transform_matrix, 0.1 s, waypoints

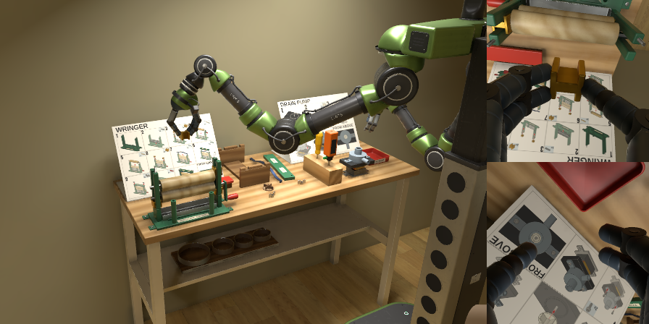R 601 -198 182, 38 1 -93, -73 61 -29, 55, tips 0 -37 145, 12 35 146, -12 36 146. L 487 755 332, 17 0 -99, -2 100 -1, 24, tips 0 20 145, 12 -21 147, -12 -22 147. Base. Camera -867 1239 840, 81 -43 -40, -46 -89 1
right matrix: -0.565 -0.735 0.376 0.601 -0.789 0.614 0.015 -0.198 -0.242 -0.288 -0.927 0.182; gripper: 0.055; thumb: 0.000 -0.037 0.145; index: 0.012 0.035 0.146; middle: -0.012 0.036 0.146
left matrix: -0.985 -0.021 0.172 0.487 -0.022 1.000 -0.004 0.755 -0.172 -0.008 -0.985 0.332; gripper: 0.024; thumb: 0.000 0.020 0.145; index: 0.012 -0.021 0.147; middle: -0.012 -0.022 0.147
base: 0.000 0.000 0.000

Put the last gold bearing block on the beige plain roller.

right matrix: -0.562 -0.737 0.376 0.601 -0.790 0.613 0.020 -0.199 -0.245 -0.286 -0.927 0.181; index: 0.012 0.036 0.146
left matrix: -0.983 -0.025 0.181 0.492 -0.025 1.000 0.005 0.846 -0.181 0.000 -0.983 0.275; gripper: 0.010; thumb: 0.000 0.005 0.139; index: 0.012 -0.007 0.143; middle: -0.012 -0.009 0.143
